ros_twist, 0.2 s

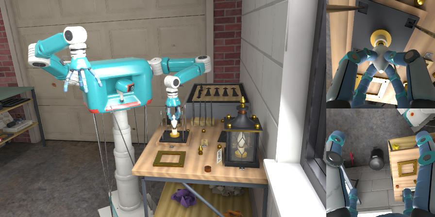R 515 -266 422, 0 0 -100, 0 100 0, 126, tips 0 -73 123, 72 0 123, 0 72 123, -72 0 123. L 361 229 138, 0 0 -100, -42 91 0, 20, tips 0 17 122, 16 0 123, 0 -16 123, -17 0 122. Base. Camera 1648 -391 645, -88 38 -30, 41 91 -6

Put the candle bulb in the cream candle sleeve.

right_twist: {linear: {x: 0.000, y: 0.000, z: 0.000}, angular: {x: 0.00, y: 0.00, z: 0.00}}
right_gripper: {position: 0.126}
right_thumb: {thumb_x: 0.000, thumb_y: 0.000, thumb_z: 0.000}
right_index: {index_x: 0.000, index_y: 0.000, index_z: 0.000}
right_middle: {middle_x: 0.000, middle_y: 0.000, middle_z: 0.000}
right_ring: {ring_x: 0.000, ring_y: 0.000, ring_z: 0.000}
left_twist: {linear: {x: 0.000, y: 0.000, z: 0.000}, angular: {x: 0.03, y: -0.02, z: 0.02}}
left_gripper: {position: 0.005}
left_thumb: {thumb_x: 0.000, thumb_y: 0.053, thumb_z: 0.030}
left_index: {index_x: 0.085, index_y: 0.000, index_z: 0.056}
left_middle: {middle_x: 0.000, middle_y: -0.084, middle_z: 0.055}
left_ring: {ring_x: -0.078, ring_y: 0.000, ring_z: 0.049}
cmd_vel: {linear: {x: 0.000, y: 0.000}, angular: {z: 0.00}}
